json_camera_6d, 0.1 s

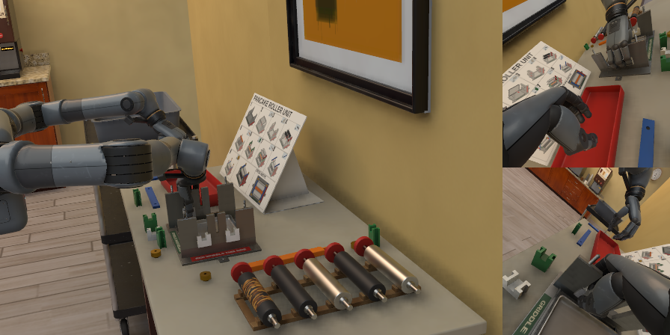R -173 120 1715, 7 93 35, -27 -32 91, 12, tips 16 34 123, 25 62 124, 6 63 124, -15 79 121. L -237 -13 1936, 8 95 29, -91 -5 41, 30, tips 17 -24 123, 26 -70 125, 6 -70 125, -15 -71 121. Base. Camera 666, -8 -95 -31
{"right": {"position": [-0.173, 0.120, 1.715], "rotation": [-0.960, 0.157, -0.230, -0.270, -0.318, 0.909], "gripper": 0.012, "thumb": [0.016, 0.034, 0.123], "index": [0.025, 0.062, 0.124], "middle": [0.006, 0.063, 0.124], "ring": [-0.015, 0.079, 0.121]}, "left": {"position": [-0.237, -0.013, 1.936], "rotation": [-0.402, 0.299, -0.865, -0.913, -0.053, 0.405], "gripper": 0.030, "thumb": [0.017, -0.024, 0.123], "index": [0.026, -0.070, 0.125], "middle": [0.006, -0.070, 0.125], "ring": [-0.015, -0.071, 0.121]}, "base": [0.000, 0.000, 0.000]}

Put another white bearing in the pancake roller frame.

{"right": {"position": [-0.173, 0.117, 1.714], "rotation": [-0.960, 0.158, -0.230, -0.270, -0.318, 0.909], "gripper": 0.014, "thumb": [0.016, 0.033, 0.123], "index": [0.025, 0.063, 0.124], "middle": [0.006, 0.064, 0.124], "ring": [-0.015, 0.080, 0.121]}, "left": {"position": [-0.236, -0.014, 1.936], "rotation": [-0.402, 0.300, -0.865, -0.913, -0.053, 0.405], "gripper": 0.030, "thumb": [0.017, -0.023, 0.123], "index": [0.026, -0.069, 0.125], "middle": [0.006, -0.070, 0.125], "ring": [-0.015, -0.070, 0.121]}, "base": [0.000, 0.000, 0.000]}
